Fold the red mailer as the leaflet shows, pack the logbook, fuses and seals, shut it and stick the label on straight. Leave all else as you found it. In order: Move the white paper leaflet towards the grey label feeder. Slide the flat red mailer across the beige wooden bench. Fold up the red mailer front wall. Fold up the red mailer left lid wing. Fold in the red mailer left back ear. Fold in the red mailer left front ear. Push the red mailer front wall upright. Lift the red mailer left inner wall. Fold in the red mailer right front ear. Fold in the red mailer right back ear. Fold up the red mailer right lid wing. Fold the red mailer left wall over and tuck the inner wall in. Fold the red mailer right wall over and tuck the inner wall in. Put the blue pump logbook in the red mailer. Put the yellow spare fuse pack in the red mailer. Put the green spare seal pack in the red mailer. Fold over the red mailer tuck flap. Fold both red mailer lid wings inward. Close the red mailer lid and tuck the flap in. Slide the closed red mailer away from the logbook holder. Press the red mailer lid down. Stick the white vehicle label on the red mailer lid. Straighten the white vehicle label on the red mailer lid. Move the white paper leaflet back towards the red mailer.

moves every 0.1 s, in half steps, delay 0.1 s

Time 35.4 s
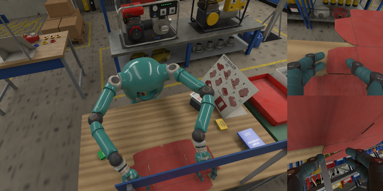C547 R481750298558559444580472553044t500469646i512529647m488529647e406709394 L570749315515566426402498479044t500531646i512470647m488470647e588697427

R501502522 L488506521m500501500
R497504537 L485504539m500501499
R492502550 L486504555
R487500559 L485504563
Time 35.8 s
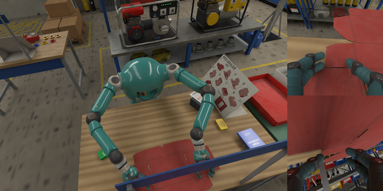C547 R481750303558559444580472553044t500469646i512529647m488529647e401708395 L568750320515565426402498479044t500531646i512470647m488470647e591696429

R485502563 L487502565
R485504563500500500500 L487502565
R485506565 L487504565
R485506563 L487504565
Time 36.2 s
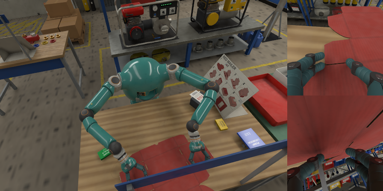C547 R478750316558559444580471553044t500469646i512529647m488529647e390705400 L565750333515565426402498479043t500531646i512470647m488471646e599694436

R485506563499500502500 L487504565
R485506563 L487504563m500499501
R487506563 L487504563
R487506565 L485504565m500498501
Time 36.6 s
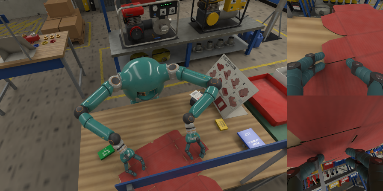C547 R474751332558559444580472553044t500469646i512529647m488529647e378703408 L562750349515565426402498479043t500531646i512470647m488471646e606693443

R485504563 L485504565
R485504563 L487504565
R485506563 L487504565
R485506565 L487504565
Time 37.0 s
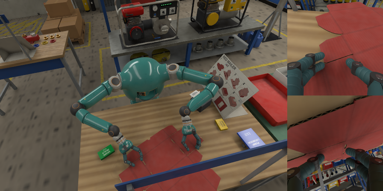C547 R472751344558559444580472553043t500469646i512529647m488529647e373702413 L559750361515565426402498479044t500531646i512470647m488470647e609693447

R487504559 L487504559m500498500
R491504537 L491504537
L497504514
R500504500t500499500
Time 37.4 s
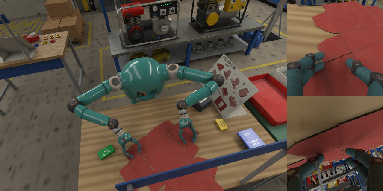C547 R469751356558559444580472553043t500469646i512529647m488529647e367700419 L556750372515565426402499479044t500531646i512470647m488470647e611693450

hold
R501500498t500495500i500504500m500504500 L500502500t500504500i500496500m500495500
R501484498t500485499i500512500m500512500 L500494500t500512500i500488500m500485500
R501468498t500474499i500520500m500520500 L500484500t500520500i500480500m500473499
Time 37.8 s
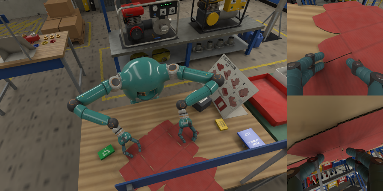C547 R469750356558560444580472553052t500464645i512534647m488534647e367700419 L556749373515566426402499479053t500536646i512466647m488465647e611693451

R504464495t500474499i500524500m500524500 L501476498t500524499i500476499m500470498
R508476490t500485500 L499476497502498501500t500517499m500484499
R514488480501502503500 L498482493508498503500i500490499m500495500
R520496469502504505500 L498488489513496505500t500503500m500502501
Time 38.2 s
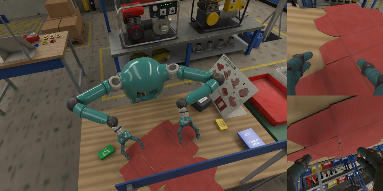C547 R470744355558560444580472553098t500441645i512556647m488556647e368698418 L556745373515567427402498478098t500558645i512444647m488440646e611691451

R529498457504504506500 L499492487518494509500e489480490
R535498447504504508500 L499496485524492511500
R542496439505504508500 L498496482526492510500
R546496434505504510500e569506447 L498498482526492510500
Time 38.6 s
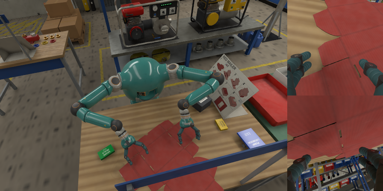C547 R476744345553564444583475550100t500440645i512557647m488557647e376700410 L556744370514578438404495473100t500559645i512442646m488442647e609687449

R546496432505504510500e574498450 L500498483526492512500
R546496432505506510500 L500498483526492512500
R546494432505506510500 L498496482526492510500
R546500434505506510500 L497502484526492510500
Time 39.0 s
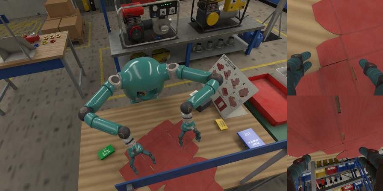C547 R486744330546570445586480546100t500440645i512557647m488557647e391701400 L555743367510589455406494466100t500559645i512442646m488442647e605685444

R539496440504504508500 L497502486520494510500
R534498449504504508500 L499506491515496506500
R525500462502504505500 L500512496509498503500
R519506473500502504500 L499516497
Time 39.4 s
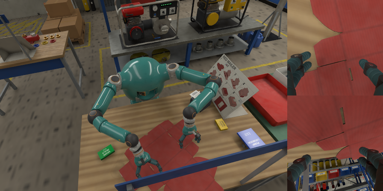C547 R495744318539575446589484543100t500440645i512557647m488557647e408701393 L555744364506595469408494462100t500559645i512442646m488442647e600686439

R510516485 L497518501
R507526492 L497516501
R503532497500502500500 L497516501
R503528499 L497516501
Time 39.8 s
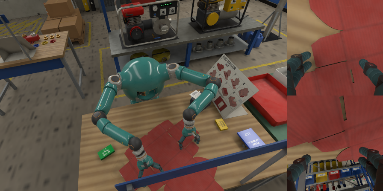C547 R497749315538575446589485542100t500440645i512557647m488557647e415704391 L554748364506595469408493462100t500559645i512442646m488442647e600688438

R502518501500500500500
L500504500
hold
hold
R501500498
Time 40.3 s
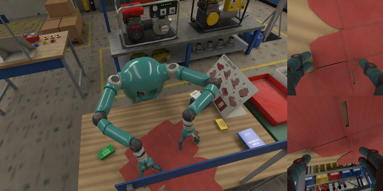C547 R497751315538575446589485542100t500440645i512557647m488557647e415705392 L554749364506595469408494462100t500559645i512442646m488442646e600688438

R501502498
hold
R500504500 L500504500
R500504500
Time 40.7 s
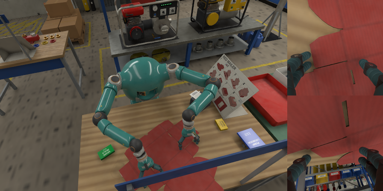C547 R497751315538575446589485542100t500440645i512557647m488557647e415705391 L554749364506595469408494462100t500559645i512442646m488442646e600688438

R501504498
R501504503 L497506503
R500504513 L489504507
R496504518 L488504510
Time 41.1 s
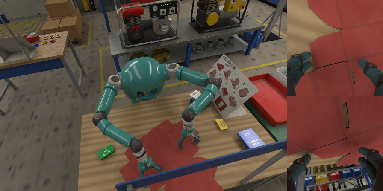C547 R497752316538575446589485542100t500440645i512557647m488557647e414706392 L553749365507595469408494462101t500559645i512442646m488441646e599688438

R493506514
R491506512504502501500t500501501
R489506517 L499502502499502502500m500502501
R487508523506502500500 L500504504499504502500
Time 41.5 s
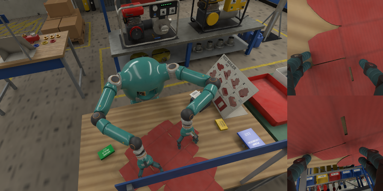C547 R496752318537576446590486542099t500441646i512557647m488557647e412705392 L552749366507595469408494462101t500559645i512442646m488441646e599688438

R483508530506502500500 L500504504499504502500m500503501
R479510535508504501500 L500504504500504500500
R477510539508504501500 L500506506502506501500
R476512542511506500500t500499499 L502504507501506503500
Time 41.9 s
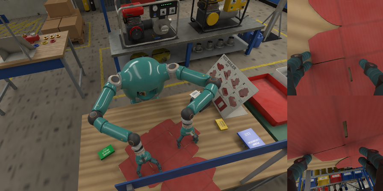C547 R492752325535578448590486540098t500442646i512557647m488557647e407704393 L552749367506595469406494465100t500559645i512442646m488442647e600688438

R476512549511506500500 L502504507499506502500
R476512553513504500500 L502506507499506502500
R476512553513504500500t500499500 L502506507501508503500
R478512554513506500500t500499500 L502504507501508503500m500499500
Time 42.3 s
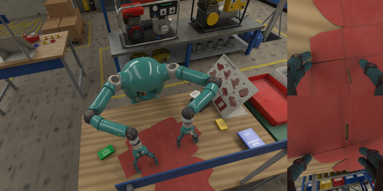C547 R487752335533581451591485538099t500441645i512557647m488557647e401703395 L552749368504595468405494470099t500559645i512442646m488444647e601688440

R478512554513506500500 L500504504499506502500
R479512552513506500500 L500506504500506500500
R481510551511506500500 L499504504500506500500m500498499
R484510549511506500500 L500504504501506503500m500497499
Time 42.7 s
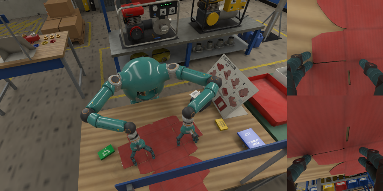C547 R483751346530584455593485534100t500441645i512557647m488557647e395702398 L552749369502595469403494476099t500559645i512442646m488444647e602688441

R485508546511504500500 L501504503501506503500m500497499
R489508541511504500500 L499504502499506502500m500497500
R491508535509504499500 L499504502m500496500
R494506528507504498500t500500501 L502504501500502500500
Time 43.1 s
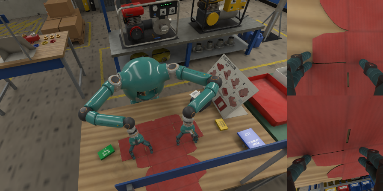C547 R480751355528586458594485531100t500440645i512557647m488557647e392701399 L552749369500595468402494480100t500559645i512442646m488443646e603688441

R494506521507502498500 L502504501500502500500
R497506514 Lm500497500
Lm500497500
hold
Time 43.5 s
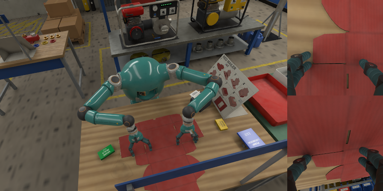C547 R479751358527587460594484530100t500440646i512557647m488557647e390700400 L552749370500595468402494481100t500559645i512442646m488442646e603688441

Lm500497500
hold
B496499500
B484497500
B468493500
B456490500
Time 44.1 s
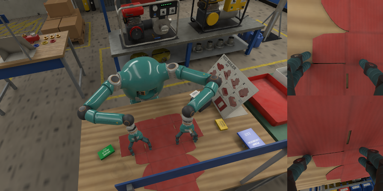C547 R478751361527587460594485530099t500441646i512557647m488557647e389700403 L550750372501595469402494481101t500559645i512442646m488440646e602688444

Lm500501501 B450489500
B453489500
Lm500502501 B462491501
L501504498501500503500m500503500 B476495501
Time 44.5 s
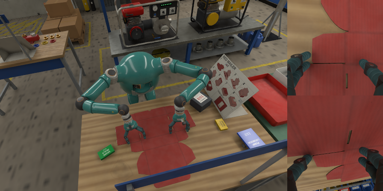C547 R469751382527587460594484530099t500441646i512557647m488557647e381700421 L541749393501595468402494481102t500559645i512442646m488439647e594689462

Rt500499499 Lm500503500 B490497500
B493494499
B486487500
Lm500504501 B475478500
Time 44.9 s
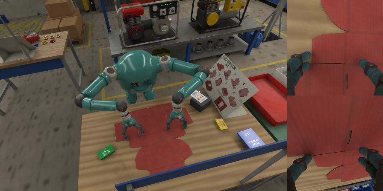C547 R466751386527587460594484530098t500443645i512557647m488557647e377700428 L539750397500595469402494481102t500559645i512442646m488438646e590688470

Rt500497500 Lm500506502 B467472499
Rt500496500 Lm500507502 B462469499
B462469500
Lm500506501 B466472500
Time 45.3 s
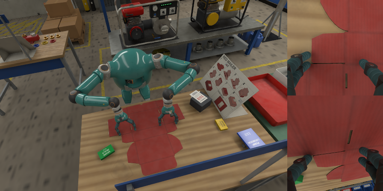C547 R451751398527587460594484530098t500442645i512557647m488557647e364700438 L523749409500595469402494481101t500559645i512442646m488440646e577689479

Rt500497500 B473478500
B481485499
B491493500
hold
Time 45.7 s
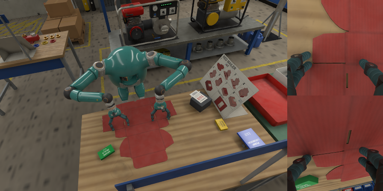C547 R439751407528587460594484530100t500440645i512557647m488557647e351700449 L512749419500595469402494481100t500559645i512442646m488443647e564689490

hold
hold
Lm500500501
Rt500502501 Lm500499500
Lm500499500
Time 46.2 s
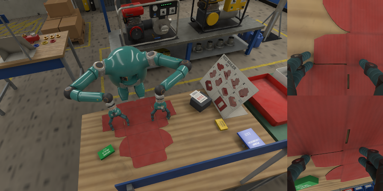C547 R440751407527588460594484529102t500438645i512557647m488557647e351700448 L513749418500595469402494481099t500559645i512442646m488445647e564688490

hold
Rt500503501 Lm500498500
Rt500503500
R501500498500500500500t500503500 L501500498500500500500m500497500
R501494498t500503500e500504500 L501492498e502506501
R503478499e499506502 L501478498m500497500e504506501
R500460500t500500501e500498504 L500460500m500499500e501498503
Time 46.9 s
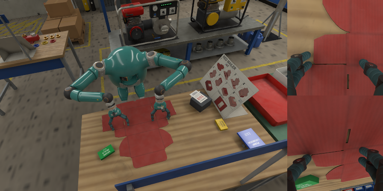C547 R440750407526588460594485529099t500442645i512557647m488557647e352700448 L513748418500595469402494481100t500559645i512442646m488442647e565689490

R500448500498500499500t500499500e502484505 L500446500498500499500e499486502
R500444500e505478504 L500444500498500499500m500501500e497480503
R500448500e505476504 L500448500e497476503
R500456500e504474506 L500456500e495474502
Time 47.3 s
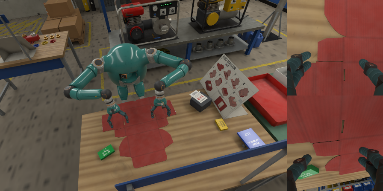C547 R440740407527587459594485529099t500441646i512557647m488557647e352697449 L513738418500595468402494481100t500559645i512442646m488441647e564687490

R500460500e504472506 L500460500e495472502
R500462500e504472508 L501462498e494470504
R499464502e505472508 L500464500e494472504
R500466500e505474510 L500466500e492474505
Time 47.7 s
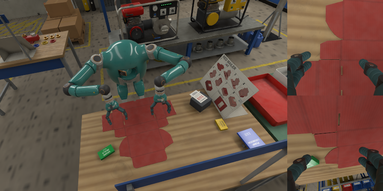C547 R440730407527587459594485529100t500441645i512557647m488557647e353691450 L513729418500595468402494481100t500559645i512442646m488442647e563680491

R500482500502500501500e506482513 L499482502502500501500e492480505
R500500500e505500508 L498500499e495496502
R500508500e503510503 L500508500e498506499
hold
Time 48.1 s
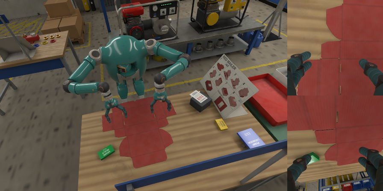C547 R440725407527587459594484529100t500441645i512557647m488557647e354688453 L513724418500595468402494481100t500559645i512442646m488442647e562676492

hold
R499496502500500500500 L500496500
R502500507503504499500t500505500i500497500m500497500 L498500499502496501500t500496500i500505500m500503500
R520510537507528494500t500513500i500489500m500489500 L484510498510478508500t500488500i500513500m500511500
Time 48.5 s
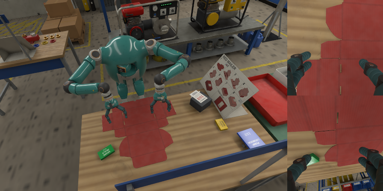C547 R440726407527588460594484529100t500441645i512557647m488557647e354689453 L513725418500595469402494481100t500559645i512442646m488442647e562677492

R539520572513552488500i500489500m500489500 L469522497518460515500i500513500m500511500
R550524591514564484500t500508500i500489500m500489500 L461526496521450518500t500492500i500513500m500511500
R547522592515566482500t500504500i500489500m500489500 L461524496521448518500t500495500i500506500m500511500
R546522594517566483500t500504500i500488500m500488500e570524483 L461524496520450520500t500496500i500505500m500505500
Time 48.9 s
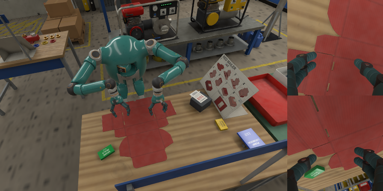C547 R447730420520589460597476497076t500453646i512546647m488546647e362693450 L507729418498598479411489456077t500548645i512456646m488453647e556680487

R548522595517566483500t500506500i500490500m500490500e573498482 L461526496520450520500t500494500i500504500m500505500
R549522593517566483500t500507500i500495500m500495500e573480482 L463526497521450518500t500503500i500501500m500501500
R548520590517566483500t500509500i500497500m500497500e576472485 L463522497523448519500t500495500i500508500m500509499
R545524591517566483500t500506499i500494499m500494499e577472488 L462526499523448519500t500497500i500502500m500502500
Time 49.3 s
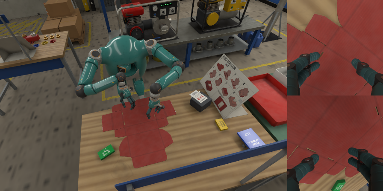C547 R456734440512592463580469449059t500459646i512535647m488535647e377695447 L499734417489599492435487425067t500544646i512460646m488460647e549684482

R547522592515566482500t500502500i500499500m500499500e580470491 L461524496521450518500t500495500
R548522590515566482500t500504499i500497499m500497499e578472497 L462526499521450518500i500498500
R543524584513560481500t500502500i500502500m500502500e572472501 L462526499520450520500t500498500
R528530564502542484500e556480504 L463528497520450520500
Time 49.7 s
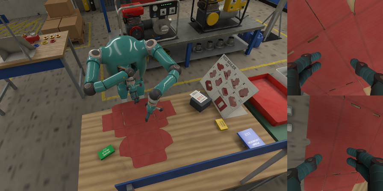C547 R467740463506596471538471412048t500466645i512531646m488531646e398687445 L489740417475597503475497403061t500540646i512463646m488462647e542690479

R512540543490522488500e540502506 L467534498519454518500
R503540527482510491500e531514507 L477534498513470511500
R498536518481504493500e527508508 L492534499505488504500
R498522510486500497500 L497524501
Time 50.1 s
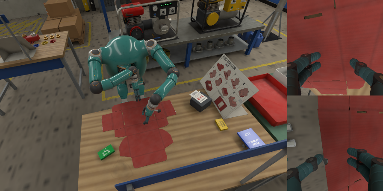C547 R469747471508593464522463410050t500466645i512533646m488533646e405688446 L483746417464593506501506400060t500539646i512462646m488462647e541695478

hold
L500502500500500500500
hold
hold
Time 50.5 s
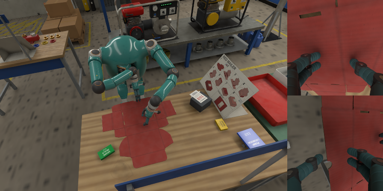C547 R469750473510591459521458412050t500466645i512533646m488533646e407688447 L482750417463593506502507400060t500539646i512462646m488462647e540697479

L502504501
L502510501
L500516500
L502520501
L502526501
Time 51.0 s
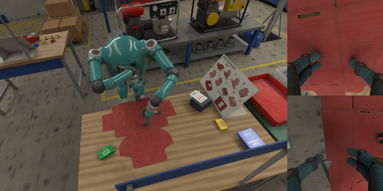C547 R469750473510591459521458412050t500466645i512533646m488533646e407688447 L482750417463593505502506400059t500538645i512462646m488462647e540697479

L501530503
L501532503t500502501i500501501
L501530503503500499500t500503501
Li500502502
hold
R500502496498500499500 L501532503t500504501i500503502
R500512487489500496500 L501534503i500503502
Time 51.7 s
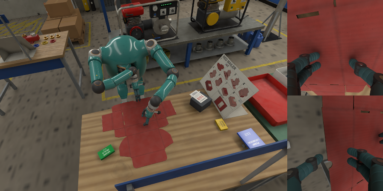C547 R469750473510591459521458412050t500466645i512533646m488533646e407688447 L482750416463593505502506400059t500537645i512461646m488462647e540697479

R503522480481500495500 L501538503
R506524472482500496500 Lt500505502
R507520469 Li500503503
R503510475 L501540503
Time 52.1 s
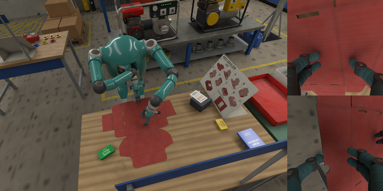C547 R470753470512586450520448417050t500466645i512533646m488533646e408690447 L482750416463593505502506400059t500538645i512461646m488462647e540697479

R500500487 Lt500506501i500504503
R503482492506500502500 Li500504502
R505466487512500502500e488468491
R505462474523500506500 Lt500506501
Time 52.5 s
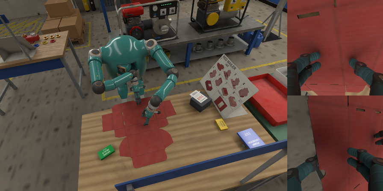C547 R470753467512586450520449416050t500466645i512533646m488533646e407689447 L483750417463593505502506400059t500538646i512461647m488462647e540697479

R507462464531500507500t500502500
R510456455532500505500 Lt500506501
R511452448526500503500t500507500 Lt500507501
R513454443t500509500
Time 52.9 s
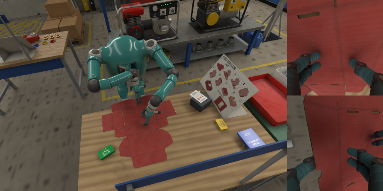C547 R471745462508594468522467408056t500460646i512533646m488533646e400683445 L483750417463593505502506400059t500538646i512462647m488462647e540697479

R514462439500500500500t500509500
R512474438494500500500t500509499
R511484440t500509499
R509492459
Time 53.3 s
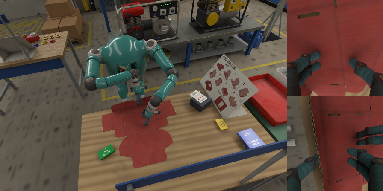C547 R474737451507596471523470407053t500463646i512533646m488533646e398678444 L483750417463593505502506400059t500538646i512462647m488462647e540697479

R504498482496500499500t500510498 Lt500507501
R495504519489500496500e504492501 Lt500508501
R488510549479500494500 Lt500508500
R487520557481500495500t500506499
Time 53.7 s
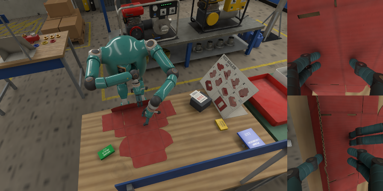C547 R474737449508594467522466408049t500467645i512533646m488533646e398677444 L483750417463593505502506400059t500538646i512462647m488462647e540697479

R489530552486500497500
R490534545490502498500t500501500
R491532541492500499500t500499500
R494520523t500495501
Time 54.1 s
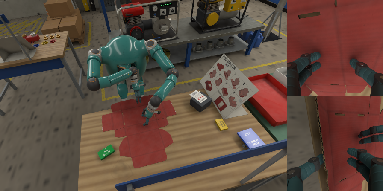C547 R471741461511589456521455413044t500472645i512533646m488533646e402680445 L482750417463593506502507400060t500539645i512462646m488462647e540697479

R498508506t500494501
hold
R501502496
hold
